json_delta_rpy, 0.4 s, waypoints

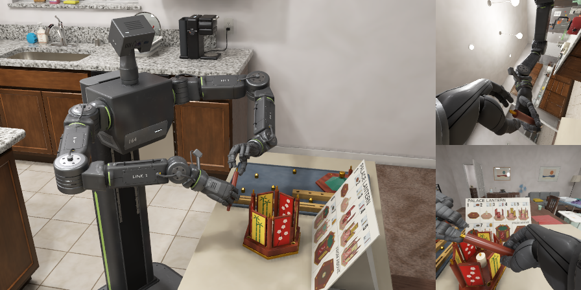R 585 -30 228, -6 66 -75, 98 17 7, 0, tips 13 32 104, 20 45 105, 5 46 104, -8 34 55, -17 33 49. L 544 34 282, 45 -76 -46, 18 59 -79, 31, tips 12 -18 105, 20 -61 106, 5 -61 105, -8 -34 56, -18 -33 50. Base. Camera 1419 -918 979, -64 64 -43, 71 70 -2

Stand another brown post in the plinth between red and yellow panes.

{"right": {"position": {"x": -0.2, "y": 0.2, "z": 0.2}, "thumb": {"thumb_x": 0.1, "thumb_y": 0.5, "thumb_z": -0.4}, "index": {"index_x": -0.1, "index_y": -0.5, "index_z": -0.2}, "middle": {"middle_x": 0.0, "middle_y": 0.1, "middle_z": 0.0}, "ring": {"ring_x": 0.0, "ring_y": 0.0, "ring_z": -0.8}, "little": {"little_x": 0.2, "little_y": 0.0, "little_z": 0.1}}, "left": {"position": {"x": 6.9, "y": -11.9, "z": -7.4}, "rotation": {"roll": 0.0, "pitch": 0.0, "yaw": 0.2}, "thumb": {"thumb_x": -0.1, "thumb_y": -0.1, "thumb_z": 0.0}, "index": {"index_x": 0.1, "index_y": 0.7, "index_z": -0.5}, "middle": {"middle_x": -0.5, "middle_y": 0.7, "middle_z": 0.0}, "little": {"little_x": 0.2, "little_y": 0.0, "little_z": -0.1}}}
